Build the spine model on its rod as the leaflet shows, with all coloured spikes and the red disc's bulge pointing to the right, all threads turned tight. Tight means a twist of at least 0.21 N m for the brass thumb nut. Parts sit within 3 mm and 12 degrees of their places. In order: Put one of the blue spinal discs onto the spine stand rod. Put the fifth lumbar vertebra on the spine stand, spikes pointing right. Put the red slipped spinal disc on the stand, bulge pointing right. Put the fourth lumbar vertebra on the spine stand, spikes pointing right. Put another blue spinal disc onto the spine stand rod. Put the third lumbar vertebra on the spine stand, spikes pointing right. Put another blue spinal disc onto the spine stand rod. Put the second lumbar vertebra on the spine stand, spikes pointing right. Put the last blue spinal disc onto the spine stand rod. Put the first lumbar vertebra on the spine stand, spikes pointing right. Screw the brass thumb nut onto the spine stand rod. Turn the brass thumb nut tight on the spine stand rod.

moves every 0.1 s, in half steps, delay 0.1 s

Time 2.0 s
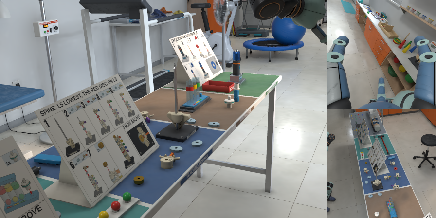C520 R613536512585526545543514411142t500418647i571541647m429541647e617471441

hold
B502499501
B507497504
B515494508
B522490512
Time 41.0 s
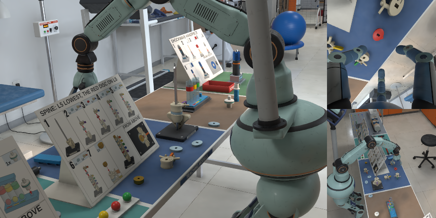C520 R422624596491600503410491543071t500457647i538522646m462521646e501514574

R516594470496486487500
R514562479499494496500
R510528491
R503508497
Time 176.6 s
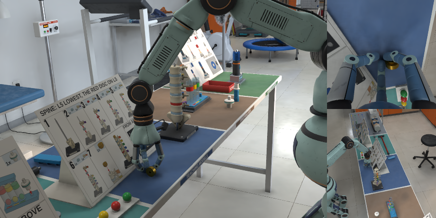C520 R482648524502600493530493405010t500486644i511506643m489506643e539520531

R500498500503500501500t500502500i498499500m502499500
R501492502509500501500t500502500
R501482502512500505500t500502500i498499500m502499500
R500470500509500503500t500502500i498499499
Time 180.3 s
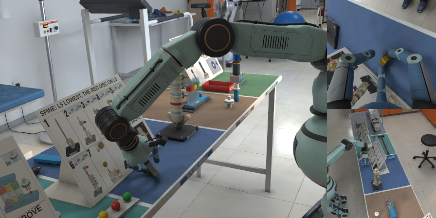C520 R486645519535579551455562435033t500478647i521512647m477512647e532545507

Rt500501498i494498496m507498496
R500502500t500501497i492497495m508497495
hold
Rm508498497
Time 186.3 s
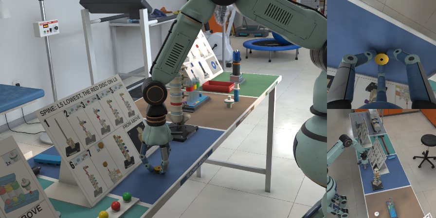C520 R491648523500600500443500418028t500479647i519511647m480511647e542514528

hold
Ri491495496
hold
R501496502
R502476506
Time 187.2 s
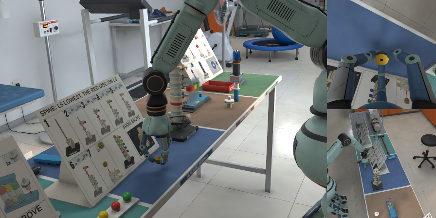C520 R492638527500600500443500418026t500479646i518510646m481511646e547507530

R513400569502496499500
R515408573
R516408577499496498500
R515410581
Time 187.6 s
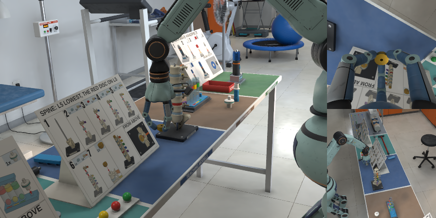C520 R495616541499600500445500417026t500479646i518510646m481511646e559494537

R515412581500496500500
R515416581
R516414585502496499500
R517416587501496497500
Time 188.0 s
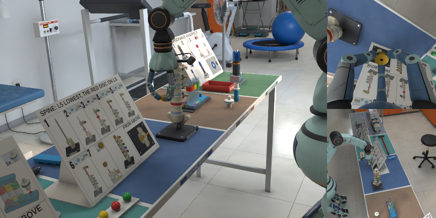C520 R498597559499600500447499415026t500479646i518510646m481511646e570487542

R518418589499496498500
R518422589
R518424589502498499500
R517426593502498499500
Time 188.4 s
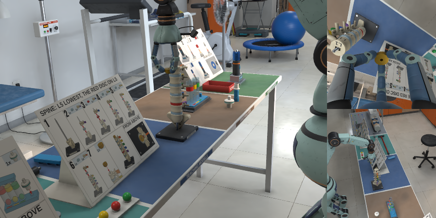C520 R502578579500600499450499414026t500479646i518510646m481511646e576484546

R518434591500498500500
R515460575500498500500
R511484553
R504496526
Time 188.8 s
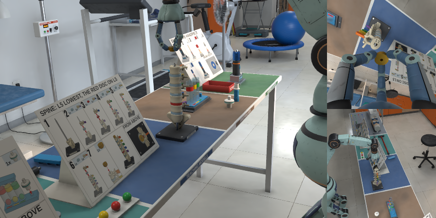C520 R506565598500600499451499413026t500479646i518510646m481511646e578484552

R500498506502500499500
R500500500
hold
hold
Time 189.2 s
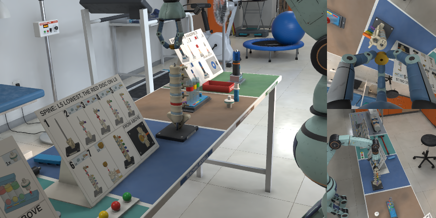C520 R507564601500600500451500413026t500479646i518510646m481511646e578485554

hold
R502506499500460500500
R502512499500418500500
R504514499500396500500
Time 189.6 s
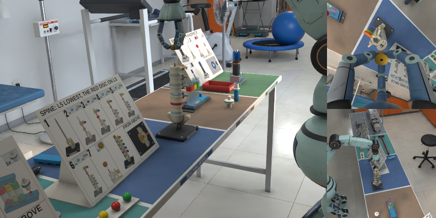C520 R507565601500600500470500405026t500479646i518510646m481511646e578485554

R504516499500388500500
R504514499500388500500t500507498i491494496m509493496
R504514499500398500500
R502508499500436500500
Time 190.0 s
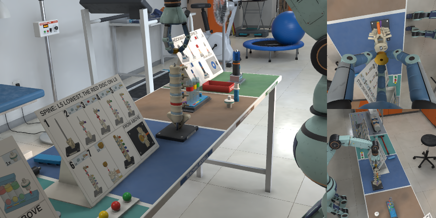C520 R508569601500600500550500413026t500479646i518510646m481510646e578485554

hold
R500500500
R500500500500500500500
hold
R500500500
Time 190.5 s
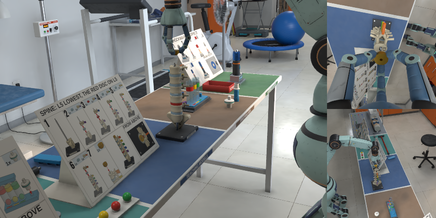C520 R508569601500600500565500424026t500479647i518510646m481510646e578485554

R500504500
R500508500
R500512500
R498512501
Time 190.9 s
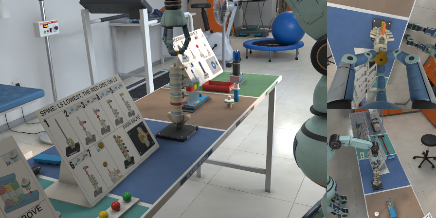C520 R508571601500600500565500424026t500479647i518510646m481510646e578485554

R498510501
R500510500
R502510499
R500510500
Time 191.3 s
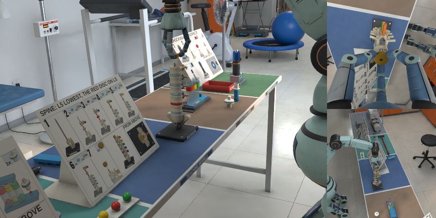C520 R508573601500600500565500424026t500479647i518510646m481510646e577486554

R500512500
R500512500
R500510500
R500510500t500508496i492495496m510495495
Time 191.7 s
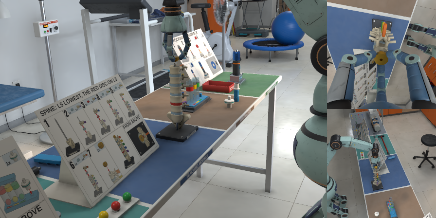C520 R508576601500600500565500424026t500479647i518510646m481510646e576486554

R500510500
R500512500
R500512500
R500500500m508494496
